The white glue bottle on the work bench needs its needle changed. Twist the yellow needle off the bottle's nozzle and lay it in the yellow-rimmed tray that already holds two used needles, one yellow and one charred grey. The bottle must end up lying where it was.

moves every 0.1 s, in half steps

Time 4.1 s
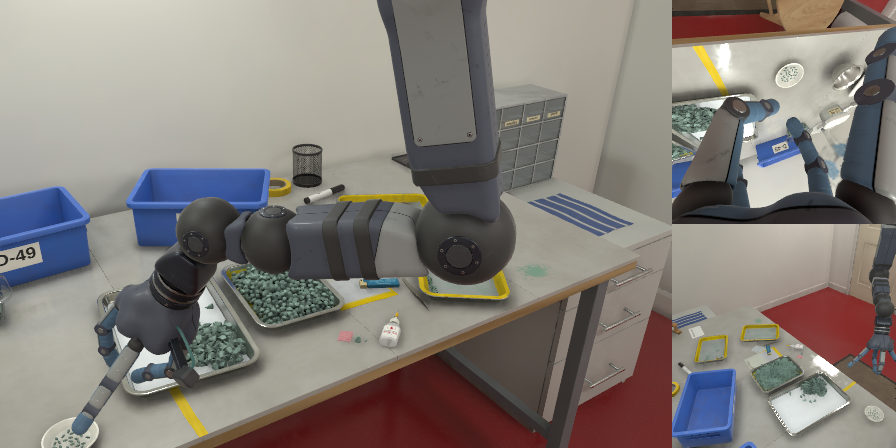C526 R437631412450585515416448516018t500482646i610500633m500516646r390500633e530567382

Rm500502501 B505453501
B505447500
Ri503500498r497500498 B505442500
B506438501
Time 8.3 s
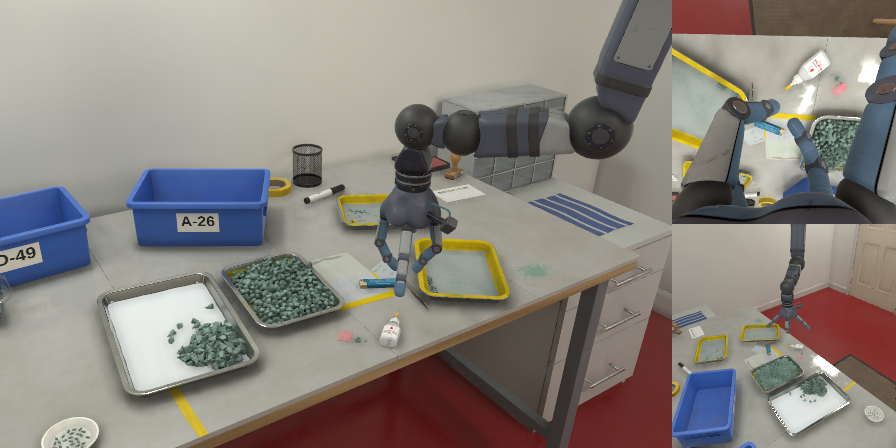C526 R533639494500600500402500520019t500482647i615500629m500517647r385500629e597569474

R493536495500504500500
R488572492500508500500
R488586492500510500500
R489582494500510502500
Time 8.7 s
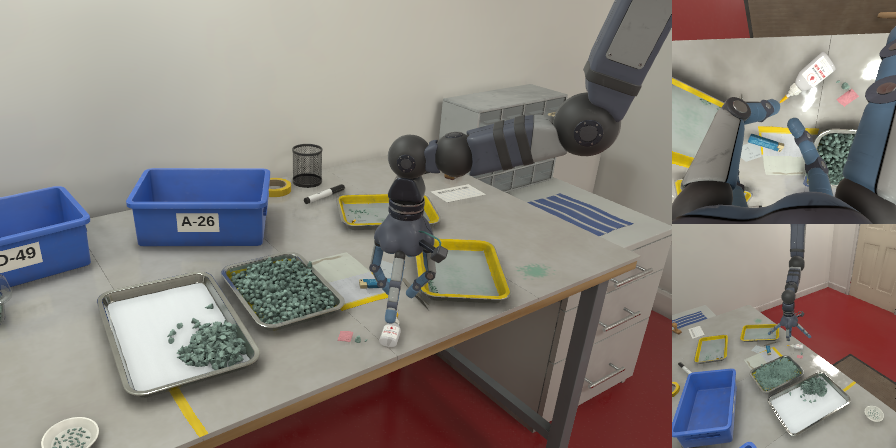C526 R531654492501600500403501525019t500482647i615500629m500517647r385500629e592569475

R493564495502506502500
R497544496506502499500
R500530498506500499500
R500524500504500499500
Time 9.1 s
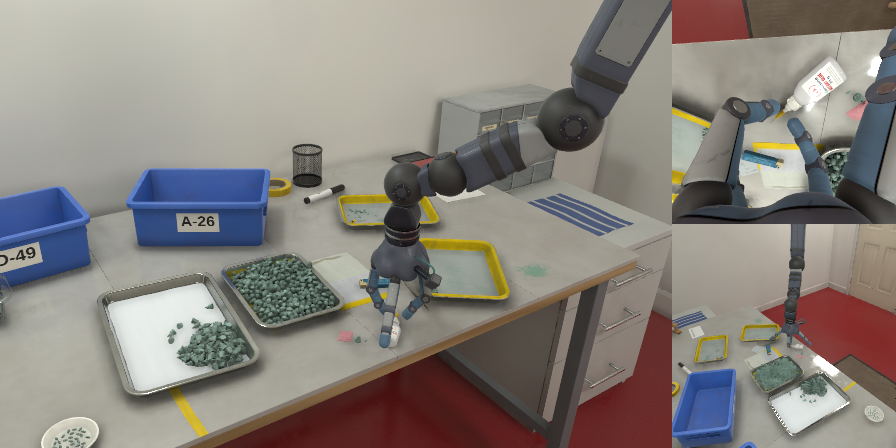C526 R530662492501600503404500527019t500482647i615500629m500517647r385500629e586567476

R502520500
R500516500502500500500
R500508500
R500504500
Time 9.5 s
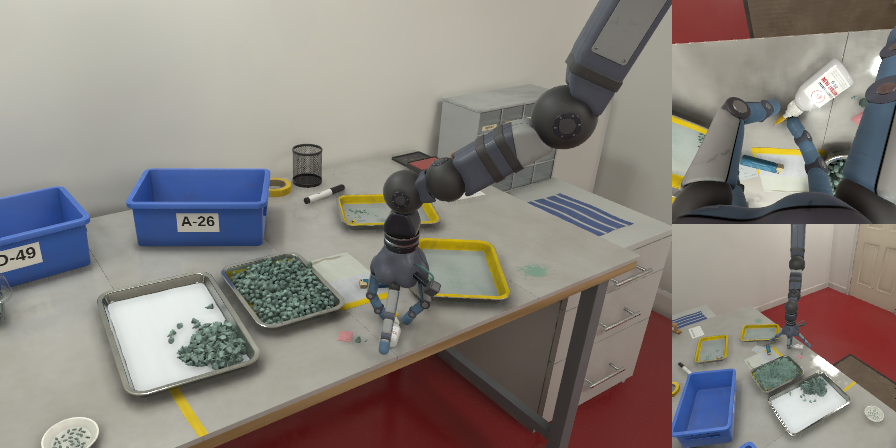C526 R530666492501600504404500527018t500482646i615500629m500516646r385500629e584566476

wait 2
R500502500m500502501
R500500500t500501500m500499500
Rt500504500m500496500
Rt500505500
Rm500496500
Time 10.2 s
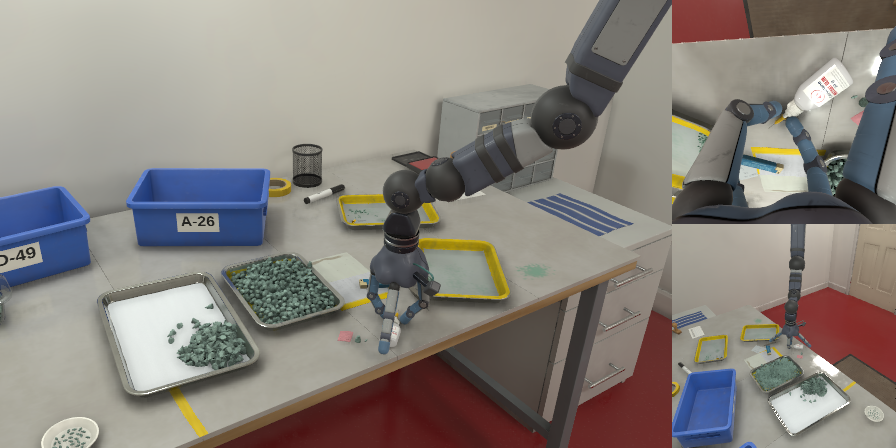C526 R530665492501600504404500527011t500486646i615500629m500513646r385500629e584566476

Rt500505500m500495500
Rt500504500
Rt500505500m500495500
Rt500501500m500499500
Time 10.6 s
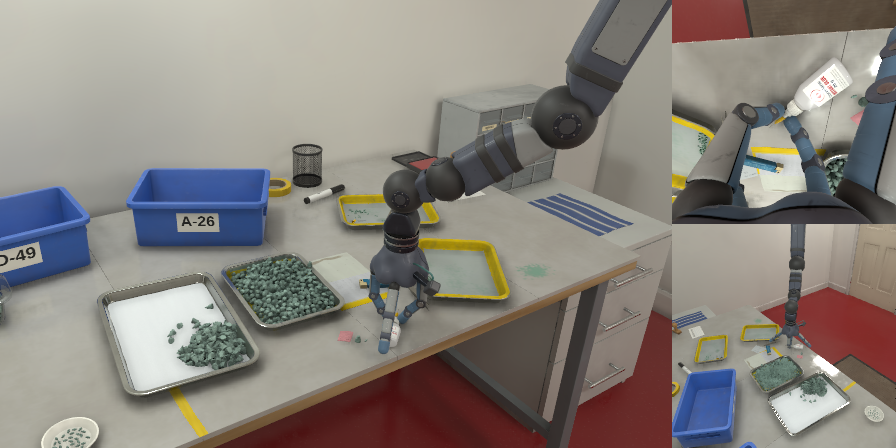C526 R530665492501600504404500527005t500490647i615500629m500511647r385500629e584566476

Rt500502499i498500502m500497498r502500502
Ri497500503r503500503
R502502500t500503499i496500503m500495498r504500503
hold
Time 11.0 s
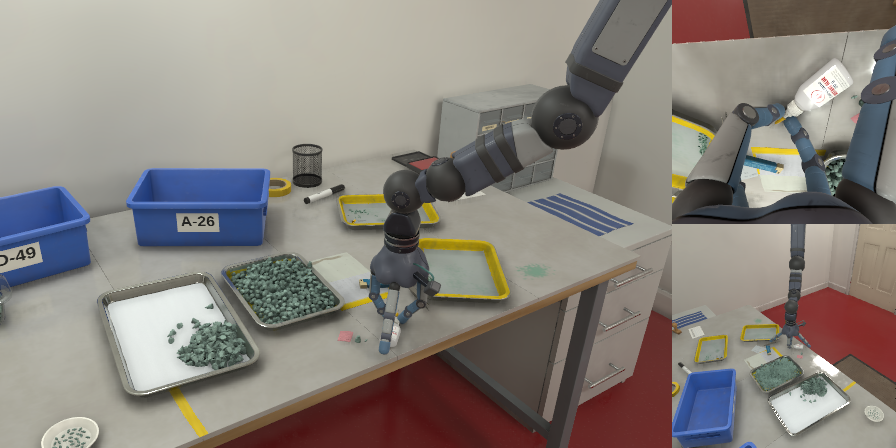C526 R530665492501600504404500527004t500490647i611500632m500510647r389500632e584566476

hold
R502496500i497500502r503500502
R502490500i498500502m500496499r502500502
R500476498498500500500
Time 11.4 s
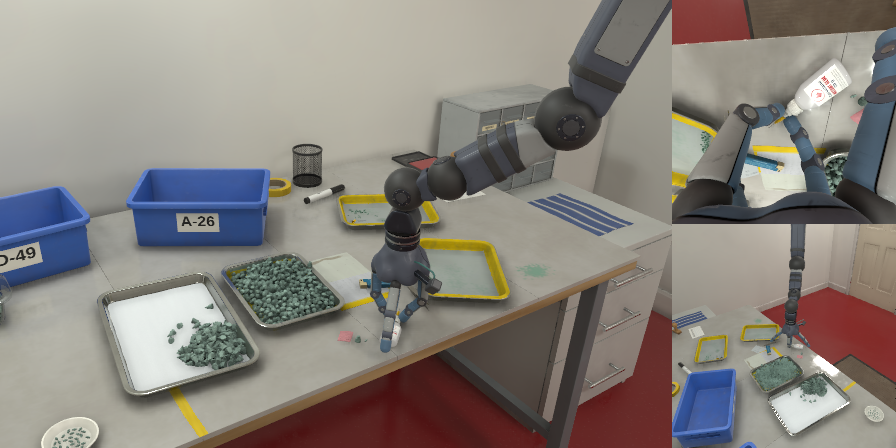C526 R530664492501600504404500527004t500490647i609500634m500510647r391500634e585567475

R495464495496500501500m500497498
R494456489494500501500t500502499i500500499r500500499
R491450483494500503500i501500499r499500499
R490450477
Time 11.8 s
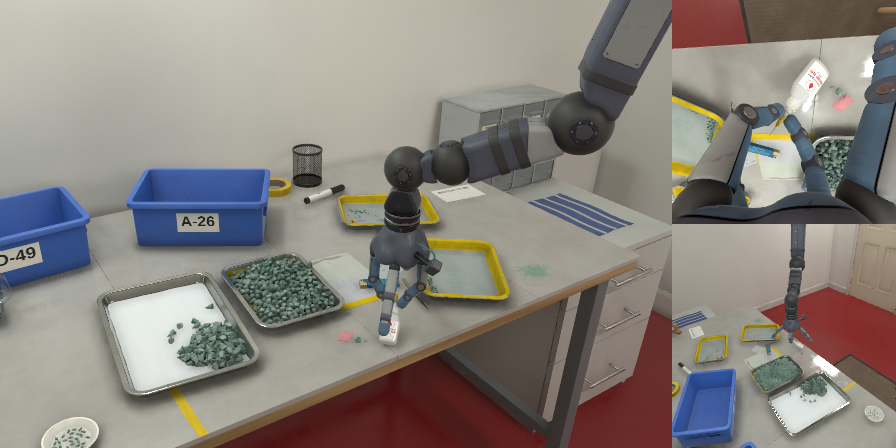C526 R529655490500600501404500527004t500490647i608500634m500510647r392500634e590568475

R487456472498500500500i502500499m500497499r498500499
R484466470
R487476472
R489486475
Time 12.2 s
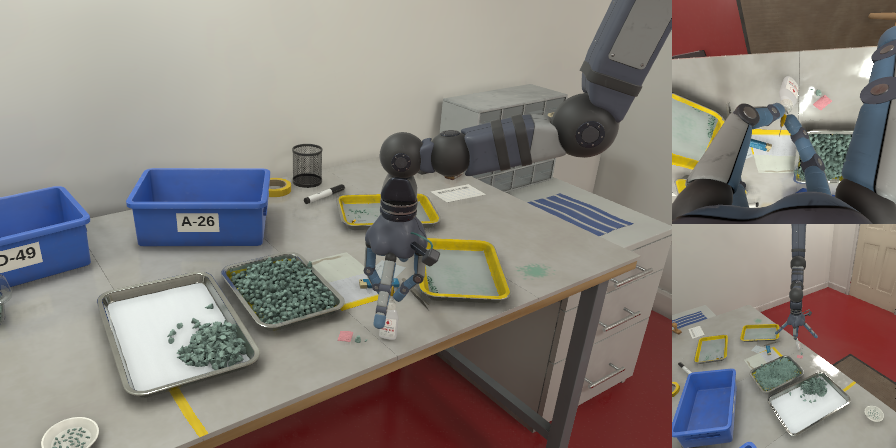C526 R526648483500600500404500527004t500490647i611500633m500511647r389500633e591568473

R491492481i501500499r499500499
hold
hold
R500500500
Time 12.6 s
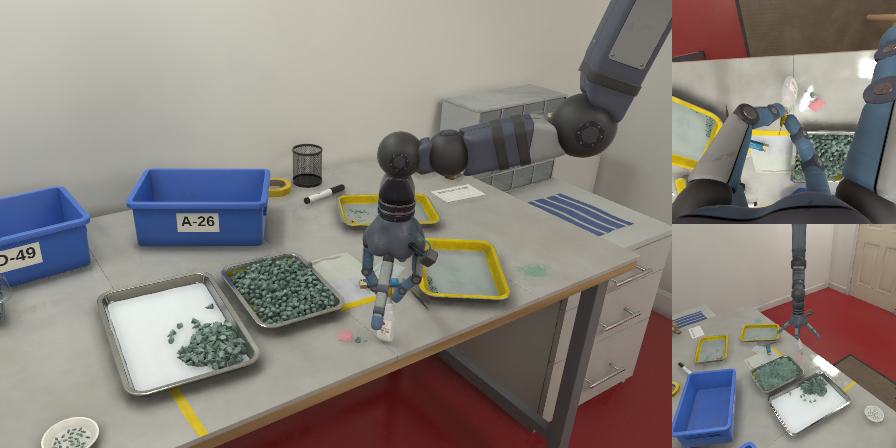C526 R525647481500600500404500527004t500490647i611500632m500510647r389500632e590568473

hold
hold
hold
R500506500
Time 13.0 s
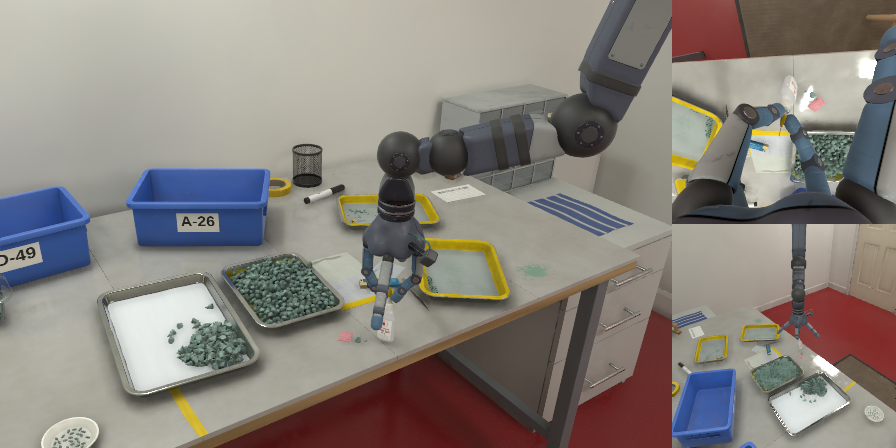C526 R525647481500600500404500527004t500490647i611500632m500510647r389500632e590568473

R500510500
R500508500
R498504500
hold
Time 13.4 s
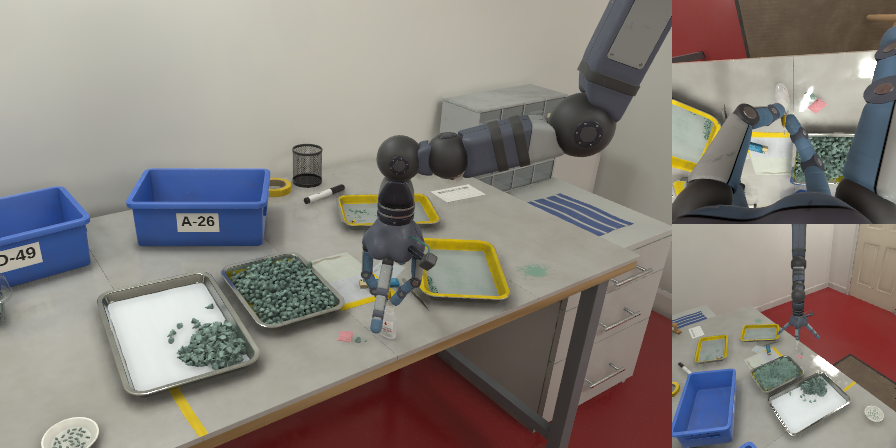C526 R525648481500600500404500527004t500490647i611500632m500510647r389500632e589568473

hold
hold
Rt500498500i498500501m500502500r502500501
Rt500486505i492500506m500520506r508500506
Rt500459507i484500510m500545506r516500510
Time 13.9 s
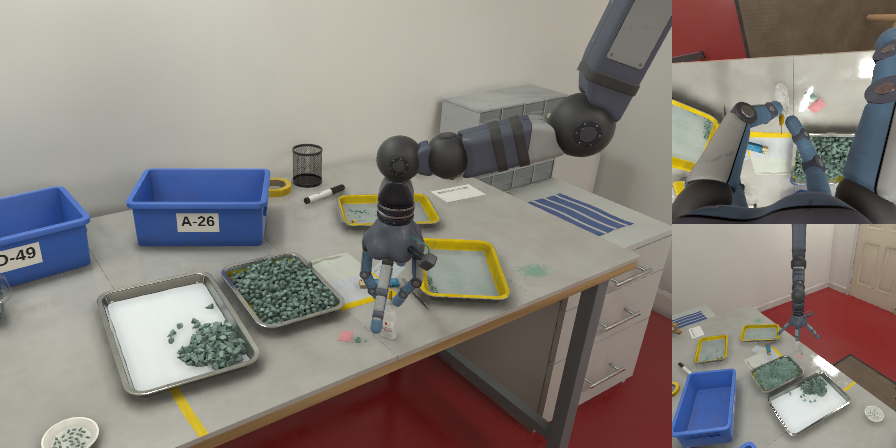C526 R525648481500600500404500527021t500482650i607500635m500519650r393500635e589568473

Rt500442503i479500512m500561502r521500512
Rt500443496i481500510m500558495r519500510
Rt500466495m500539493
Rt500480494
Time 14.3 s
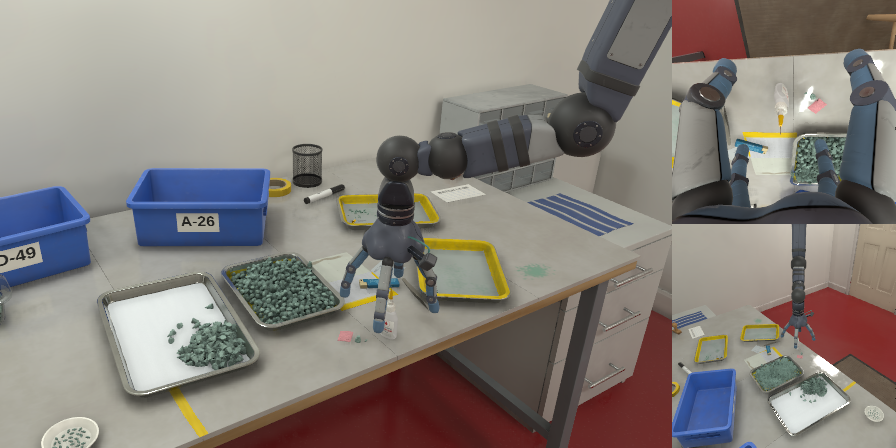C526 R525648481500600500404500527139t500423650i588500646m500578650r412500646e589568473

Rt500490497i498500501m500508497r502500501
Rt500493497
hold
R500500500500506500500t500508500i497500500m500498500r503500500
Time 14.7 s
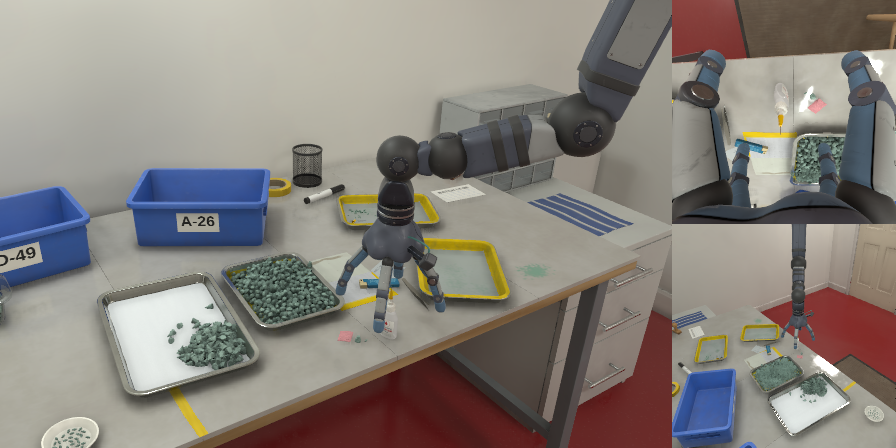C526 R525648481500600500404500527150t500413646i586500647m500586647r414500647e589568473

R502500500500520500500t500512500i493500500m500494500r507500500
R502502500500532500500t500513500i490500500m500491500r510500500
R502502502500536500500t500509500i490500500m500489500r510500500
R500500502500536500500t500506500i490500500m500489500r510500500
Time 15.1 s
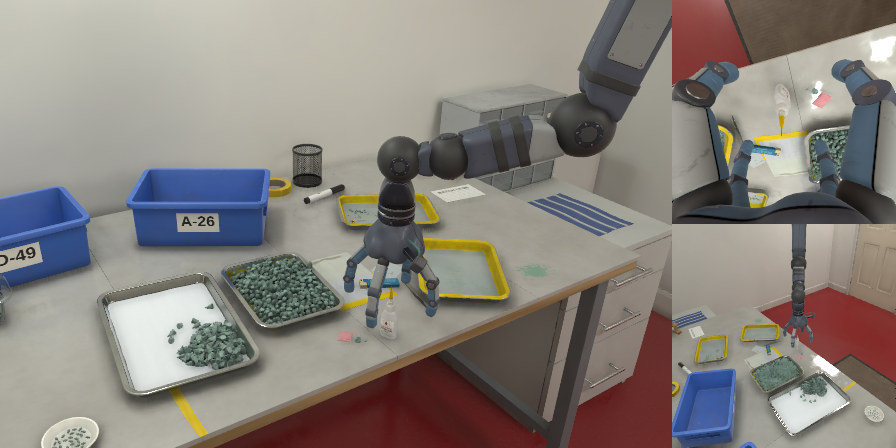C526 R525648481500600500412500548130t500428647i574500647m500574647r426500647e590568473

R500500502500534500500t500505500i489500500m500489500r511500500
R500502500500534500500t500504500i489500500m500489500r511500500
R502502502500536500500t500505500i489500500m500489500r511500500
R502500502500536500500t500506500i489500500m500489500r511500500
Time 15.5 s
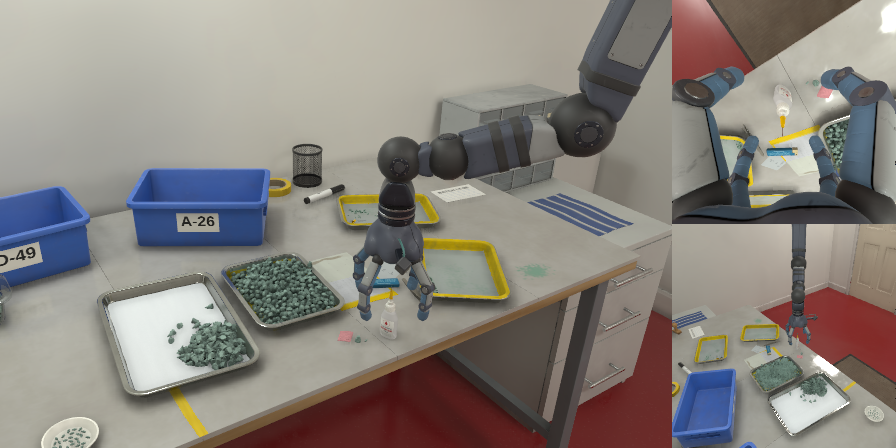C526 R525649481500600500426500567114t500433647i563500647m500563647r437500647e590568473

R502500502500534500500t500507500i489500500m500489500r511500500
R500500500500534500500t500508500i489500500m500489500r511500500
R502502500500534500500t500508500i489500500m500489500r511500500
R500500500500528500500t500508500i488500500m500488500r512500500
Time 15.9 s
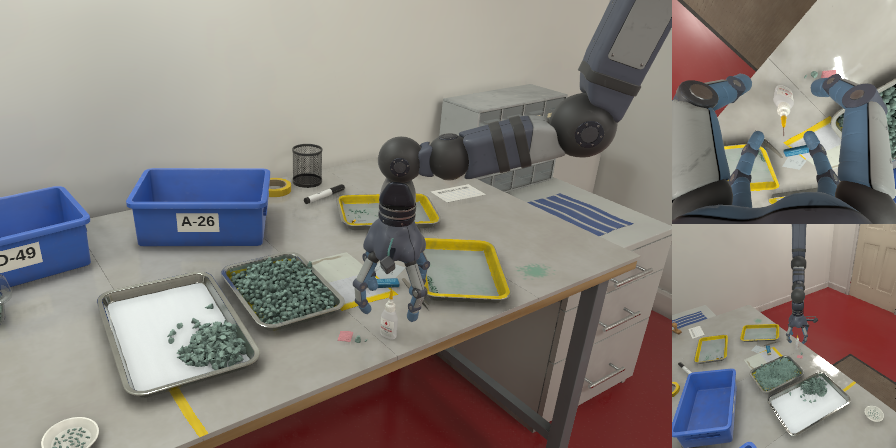C526 R526649481500600500448500585089t500444647i549500647m500549647r451500647e590568473

R500500500500514500500t500508500i488500500m500488500r512500500
R500500500500504500500t500509500i488500500m500488500r512500500
Rt500510500i488500500m500488500r512500500
Rt500510500i488500500m500488500r512500500
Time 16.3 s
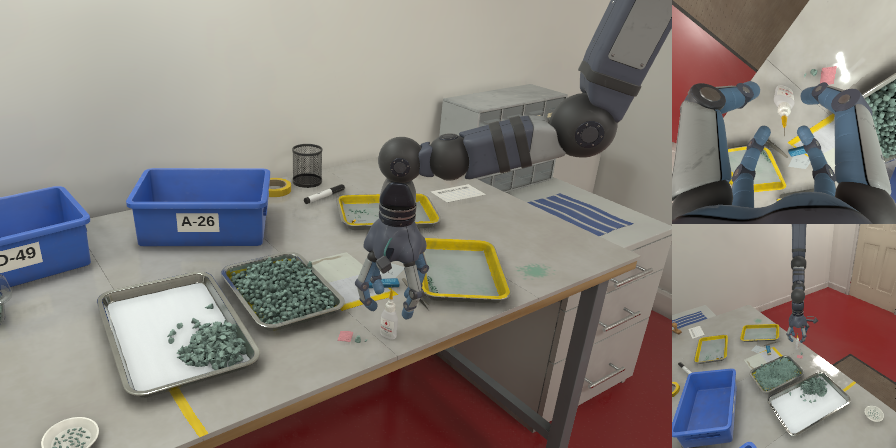C526 R526649481500600500451500587064t500455647i535500647m500535647r465500647e590568473

Rt500511500i488500500m500488500r512500500
Rt500511500i488500500m500488500r512500500
Rt500511499m500493499
Rt500511499i493500499m500493499r507500499
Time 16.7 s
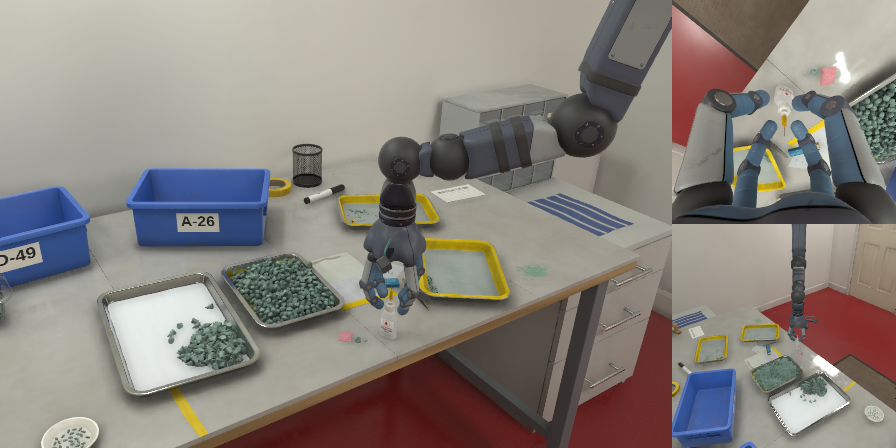C526 R526649481500600500451500587039t500468647i523500647m500523647r477500647e590568473

Rt500511500i495500499r505500499
Rt500511501m500496500
Rt500501499i494500498m500495498r506500498
Rt500500499i499500500m500499500r501500500
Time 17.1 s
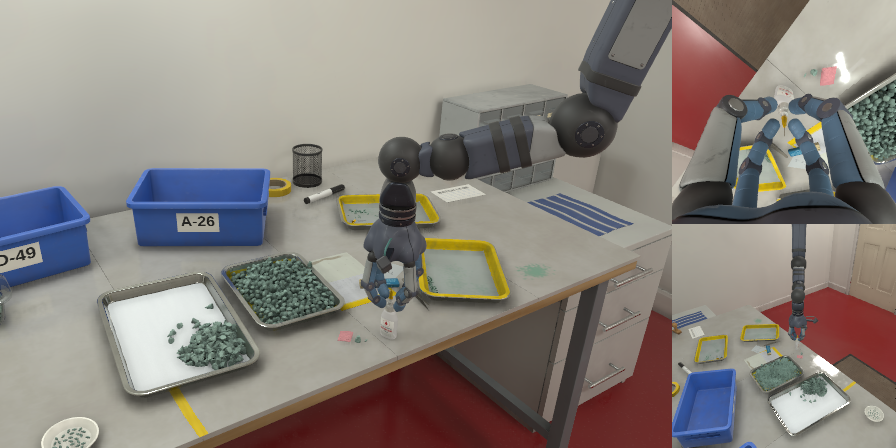C526 R526649481500600500451500587025t500477646i518500646m500518646r482500646e590568473

Rt500502499
Rt500502500i499500500m500499500r501500500
Rt500503499i497500498m500497498r503500498
Rt500500501i501500501m500501501r499500501
Rt500499501i501500501m500501501r499500501
Rt500501499i498500499m500497499r502500499
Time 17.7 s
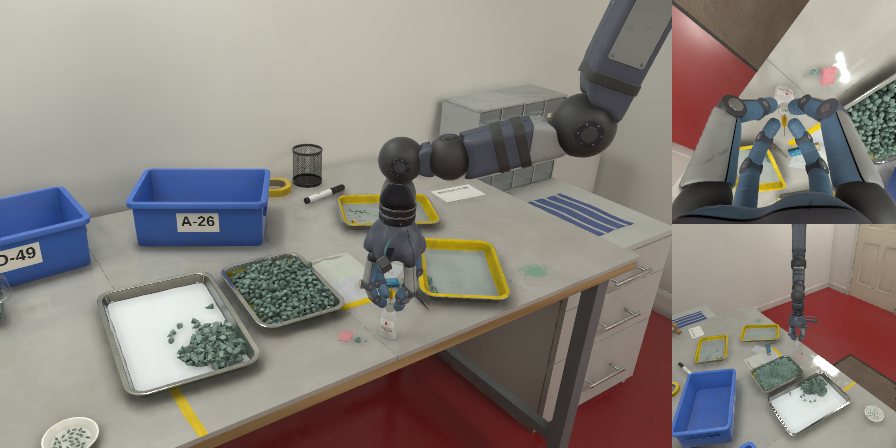C526 R526649481500600500451500587023t500479646i517500646m500518646r483500646e590568473

Rt500502500i501500500m500501500r499500500
R500500502t500502499i498500499m500498499r502500499
Rt500498501i502500501m500502501r498500501
Rt500501501i498500501m500497501r502500501
Rt500503501i497500501r503500501
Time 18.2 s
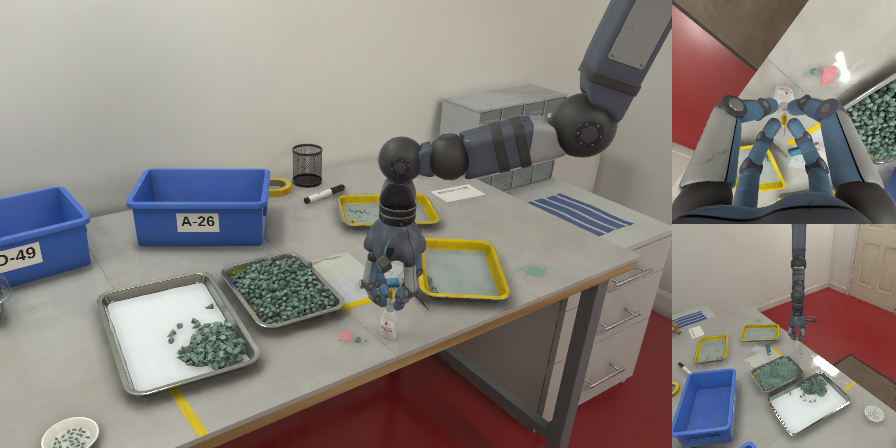C526 R526649482500600500451500587022t500479646i517500646m500517646r483500646e590568473

Ri496500500m500496500r504500500
Rt500505500i495500500m500495500r505500500
Rt500505500i495500500m500495500r505500500
Rt500505500i495500500m500495500r505500500
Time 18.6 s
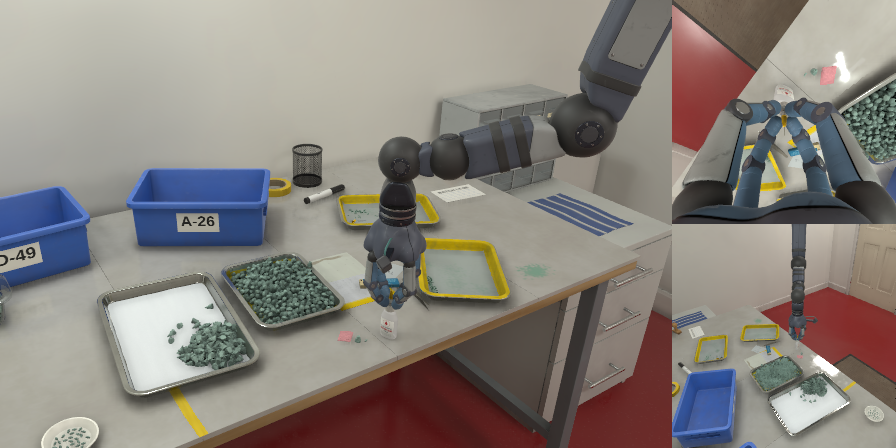C526 R526649482500600500451500587011t500485647i512500647m500512647r488500647e590568473

Rt500505500i495500500m500494500r505500500
Rt500505500i499500500m500494500r501500500
Rt500506500m500499499
R502502500t500503498i493500496m500494496r507500496
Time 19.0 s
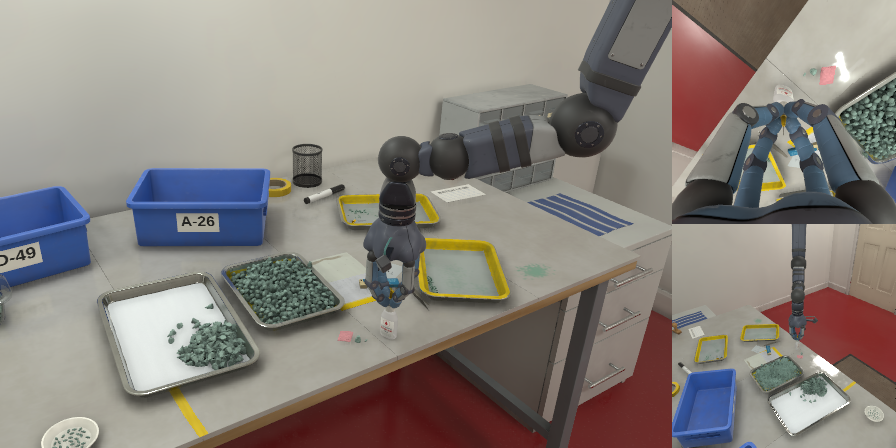C526 R526648482500600500451500587005t500489648i511500648m500510648r489500648e590568473

Rt500503497i492500496m500493495r508500496
hold
Ri494500497m500494497r506500497
hold
hold
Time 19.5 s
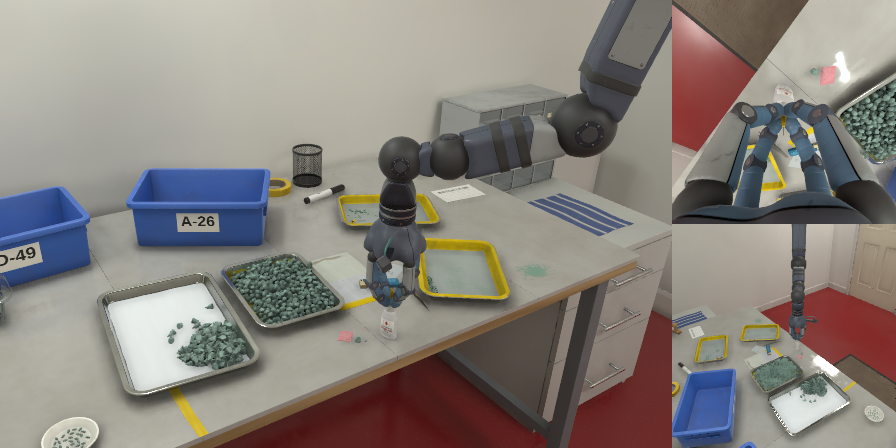C526 R526649482500600500451500587004t500489646i510500647m500509647r490500647e590568473

R500502500500484500500t500504498i492501496m500492496r508501496
R500504500500474500500t500508496i487501493m500488493r513501493
R502502500500494500500t500510495i484500492m500485492r515501492
R502500500500518500500
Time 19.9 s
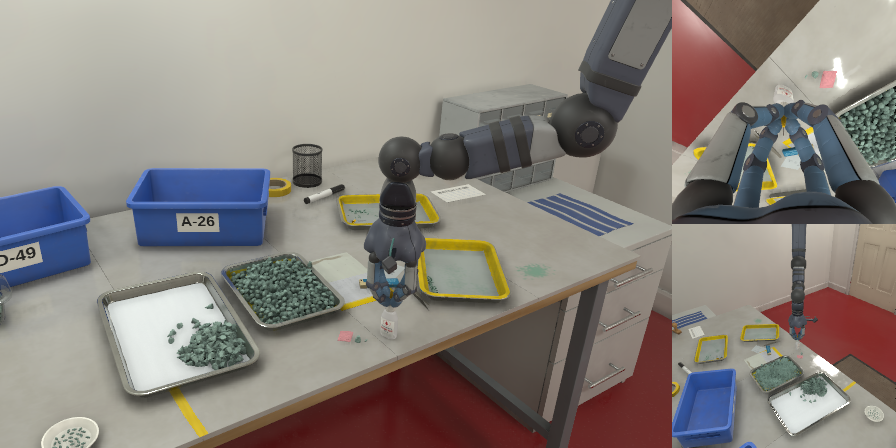C526 R526649482500600500445500584002t500490646i510500647m500508646r491500647e590568473

R502500500500520500500i484500491
Rm501486492r515500492
hold
hold
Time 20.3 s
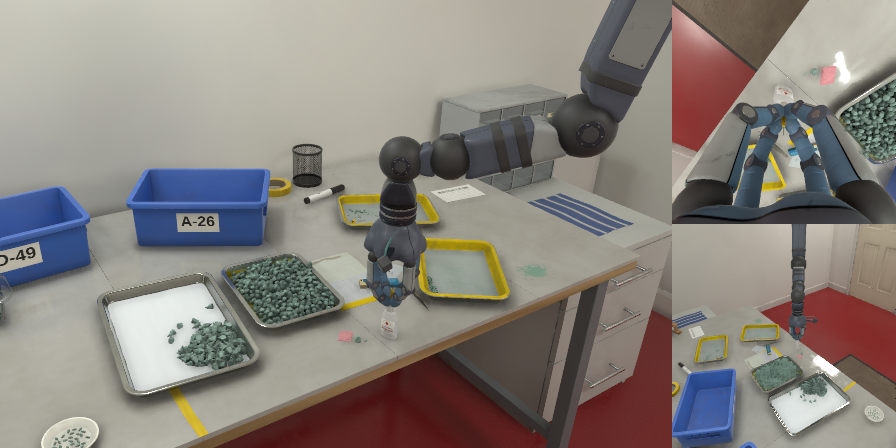C526 R526649482500600500451500587002t500490646i509500647m500508646r491500647e590568473

R500504500500516500500t500510494i483500489m500484490r517500489
R500504500500526500500i482500489m500483490r518500489
R500502500500506500500i482501489
R500500500500482500500
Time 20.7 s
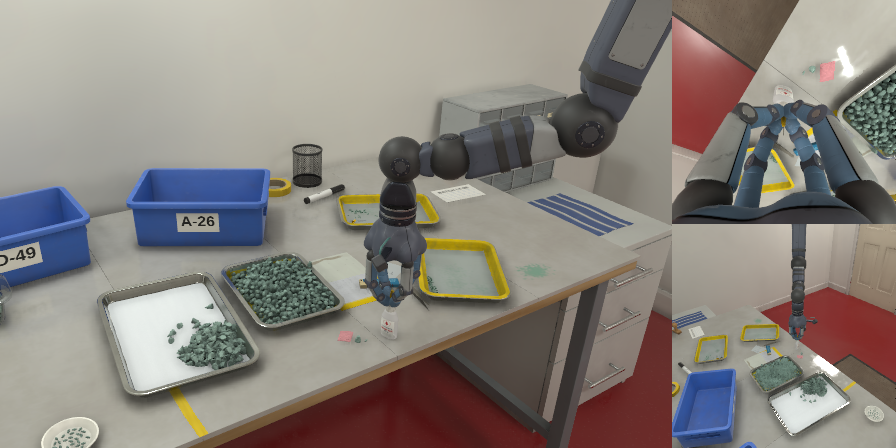C526 R526649482500600500456500590001t500490646i509499647m500508646r491500646e590568473

R500500500500482500500
R500500500500492500500
Rt500508496i487501493m500491495r512500494
Rt500509495m500488492r514501492
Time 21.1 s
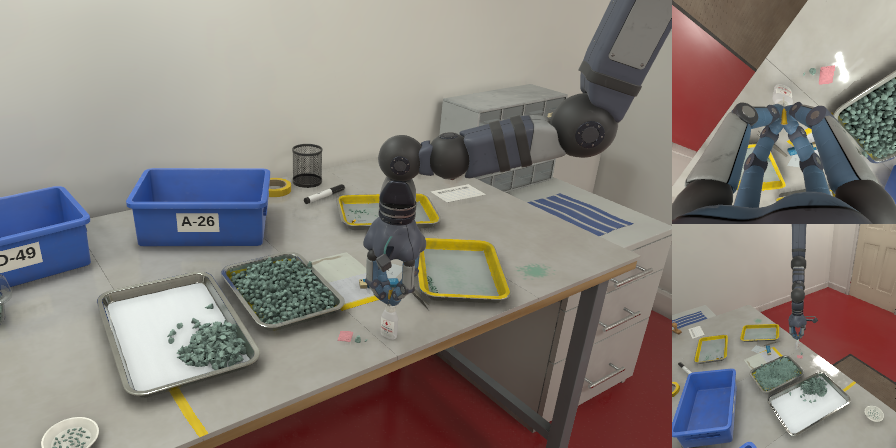C526 R526648482500600500451499587000t500490646i506500645m500505645r493499645e590568473

Rt500509495i489501494m500488493r513501492
Rt500506497i491500495m500491495r510501495
Rt500504498i494500497m500494497r506501497
Rt500501499i498500499m499497499r502501499
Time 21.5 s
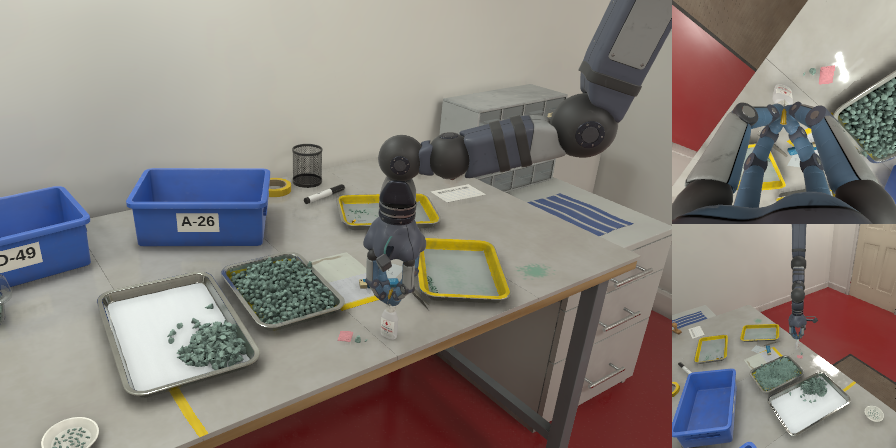C526 R526648482500600500451499587001t500490646i506499645m500507646r493499646e590568473

R502504500t500500499i500501500m500500499r499500500
Rt500499500i500500499m500500499
Ri500500499m499500499r499500500
R502498500
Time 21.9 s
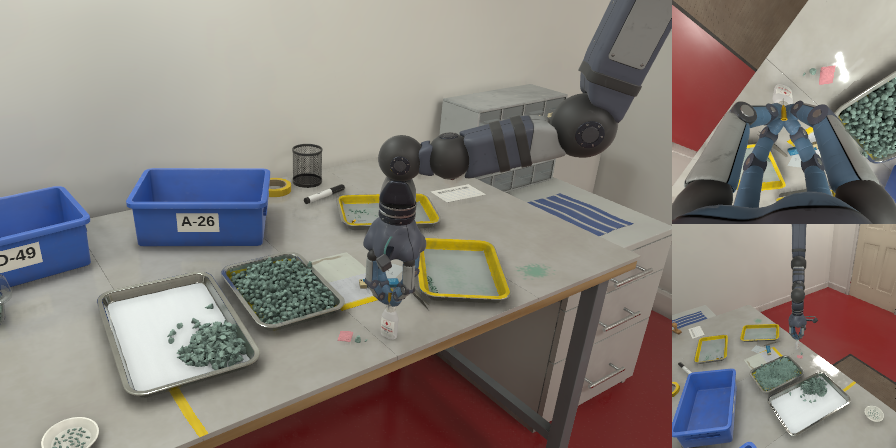C526 R526648482500600500451500587003t500489646i508500645m500508645r493499645e590568473

R502494500
R500488500
R498482500i499499500m499501500
R500478500
